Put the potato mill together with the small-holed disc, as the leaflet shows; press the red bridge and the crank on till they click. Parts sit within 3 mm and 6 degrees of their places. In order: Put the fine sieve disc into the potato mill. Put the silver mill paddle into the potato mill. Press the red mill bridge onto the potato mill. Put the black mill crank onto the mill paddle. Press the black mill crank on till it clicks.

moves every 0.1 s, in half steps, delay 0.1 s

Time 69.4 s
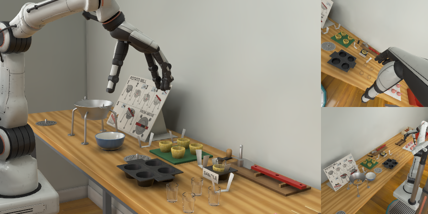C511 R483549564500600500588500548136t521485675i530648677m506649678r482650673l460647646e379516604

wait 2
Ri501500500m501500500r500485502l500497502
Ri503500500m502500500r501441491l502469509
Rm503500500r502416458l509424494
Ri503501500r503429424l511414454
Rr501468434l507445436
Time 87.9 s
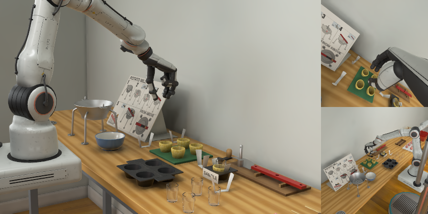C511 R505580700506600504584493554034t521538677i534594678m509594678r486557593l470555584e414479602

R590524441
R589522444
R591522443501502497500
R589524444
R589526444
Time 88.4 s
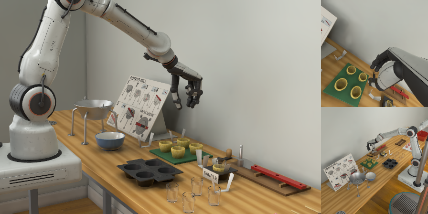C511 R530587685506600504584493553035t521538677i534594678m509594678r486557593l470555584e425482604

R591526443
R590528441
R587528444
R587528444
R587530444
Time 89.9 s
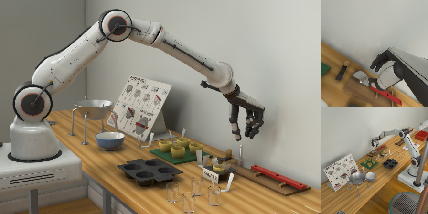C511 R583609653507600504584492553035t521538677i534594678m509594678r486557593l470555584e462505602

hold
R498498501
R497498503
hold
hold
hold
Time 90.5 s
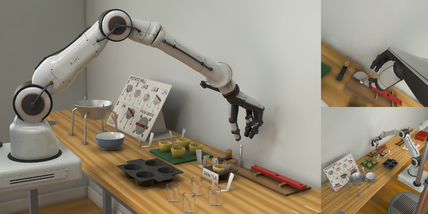C511 R583609653507600504584492553035t521538677i534594678m509594678r486557593l470555584e462505603

R491514499t500505500i500494500m500495500
R484532497
R487540498t500505500i500494500m500495500
R494536500t501500500i500498500m501500500
R496534499t501504499i499497499m500498499r500500499l500501499
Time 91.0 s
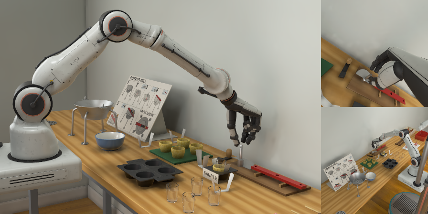C511 R581615653507600504584492553024t521543677i534588678m509589678r486557593l470555584e462506603

R497532499t500502500i500500499m500498500r500500501l500501500
R497518499t500502500i500499500m500499500r500500501
R497504499502500499500t500504499i500498500m500498500r500500497l501500498
Rm500498499r500500496l501501496
Rt499500500i500501500m500499500r500500501l500499501
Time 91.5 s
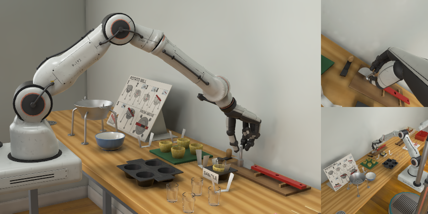C511 R581621653507600505584491553018t522547676i534585678m509587677r486557592l470556583e464508603

R500498500t499499501i500498500m500499501r500500503
Rt500501501i500496500m500497501l500499503
R499500498t500503500m500496500
Rt500504500i500495500m500495500
Rt500504500i500496500m500495500
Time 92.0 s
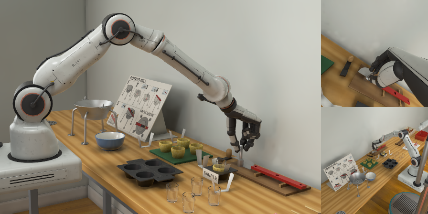C511 R581621653507600505584491553012t521549676i534581678m509583678r486557594l470555585e465508603

Ri500495500m500495500
Rt500504500i500495500m500495500
Rt500504500i500495500m500495500
Rt500501499i500500499m500499499
Rt500505498i499499499m500498498r500500497l501501498
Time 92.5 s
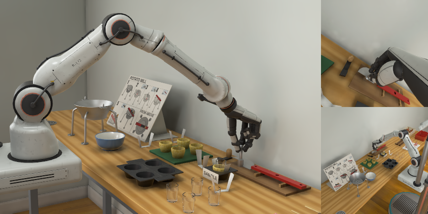C511 R581621653507600505584491553002t522552677i534575678m509577679r486557594l470555585e465508603

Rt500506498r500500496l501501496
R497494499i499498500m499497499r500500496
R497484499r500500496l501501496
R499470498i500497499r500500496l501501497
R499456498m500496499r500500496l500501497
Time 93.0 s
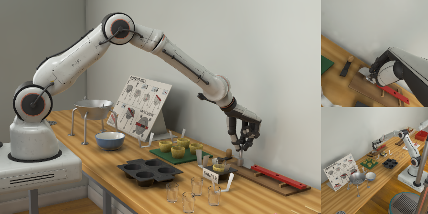C511 R581620653507600505585491553002t521554676i533576678m508577678r486557589l470557580e464508603

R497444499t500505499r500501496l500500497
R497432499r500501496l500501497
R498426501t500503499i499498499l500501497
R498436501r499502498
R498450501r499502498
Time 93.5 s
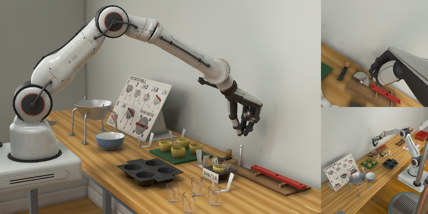C511 R581602653508600505584491553000t521558675i533573677m509574677r486558583l469558575e459501602

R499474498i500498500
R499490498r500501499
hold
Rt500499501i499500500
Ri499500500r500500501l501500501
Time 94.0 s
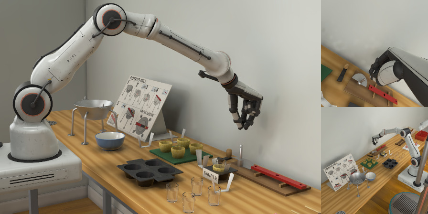C511 R581599653507600505584491553000t521558675i533573677m509574677r486560582l469558574e458501601

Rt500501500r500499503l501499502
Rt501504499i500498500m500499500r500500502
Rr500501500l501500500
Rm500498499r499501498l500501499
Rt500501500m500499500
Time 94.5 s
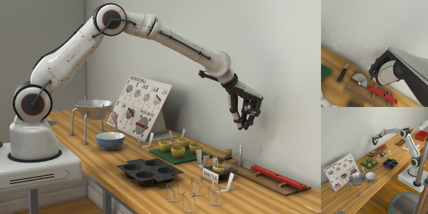C511 R581599653507600505584491553000t521558676i533573678m509573677r486560583l470558575e458501601

Rr500499500l501500501
R497514499t500499500i500501500m500501500r500499502l501499502
R497542499t500495500i501507500m500507500r500500504
R496562499t500490501i502515502m500512501r500499506l501497505
R496562499t500490501i500513500m500512501r500499504l501497505
R497554499r500500503l501498504
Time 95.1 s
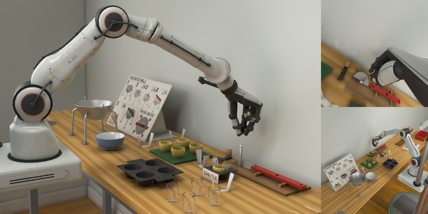C511 R581607653507600505584492553005t521553676i534579678m509579677r486559587l470557578e460503602

R499544498t500497500r500500503l500500503
R497538499i500501500m500501500r500500503
R498534501r500500503l500500502
R498526501r500499502l500500502
Rr500499502
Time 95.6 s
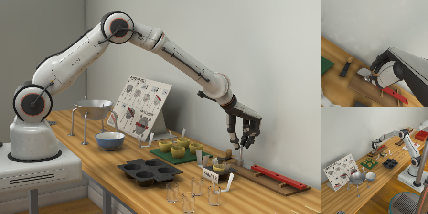C511 R581619653507600505584491553020t521546677i533587678m509587678r486558592l470555584e464507603

hold
hold
Rt500501500i500499500m500499500
R497500497t500505500i500495500m500495500
hold
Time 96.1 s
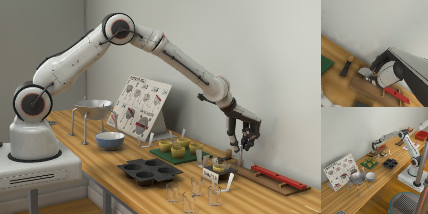C511 R581621653507600505584491553019t521546677i533587678m509586678r486557594l469555585e464508603

Rt500505500i500495500m500494500
Rt500505500i500495500m500494500
Rt500505500i500495500m500494500
Rt500505500i500494500m500494500
Rt500500499i500494500m500500499
